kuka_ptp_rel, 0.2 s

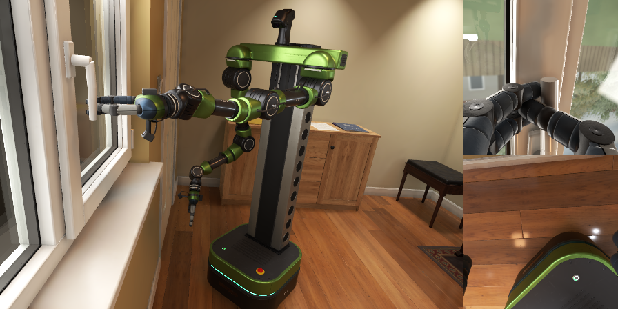R joints 14 -21 92 46 -53 96, 352 -222 513, 8 0 -100, -69 -72 -6, 126, tips 0 -75 146, 12 74 147, -12 74 147. L joints -3 78 22 -62 -21 -31, 1032 156 1223, 91 -40 -3, 41 91 2, 0, tips 0 -11 136, 12 -7 147, -12 -5 146. Torso joints 502. Camera 1334 779 1360, -75 -58 -32, -64 76 10

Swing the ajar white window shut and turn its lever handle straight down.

R: PTP_REL {A1 -0.10, A2 -0.04, A3 0.06, A4 -0.04, A5 0.05, A6 0.08}
L: PTP_REL {A1 0.34, A2 0.32, A3 -0.66, A4 -0.39, A5 0.44, A6 0.50}
L: SET_index({index_x 0.0, index_y 1.7, index_z -0.9})
